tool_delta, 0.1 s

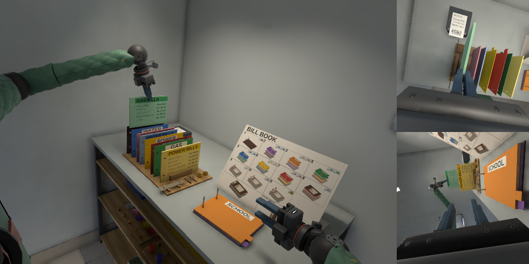R 233 457 603, -59 6 81, 12 99 1, 38. L -208 302 1174, 24 95 18, 64 -2 -77, 4. Base. Camera 605, 4 36 93, 99 -10 0

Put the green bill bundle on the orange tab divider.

R492469541513490491500 L500532470490495504496 B500500500
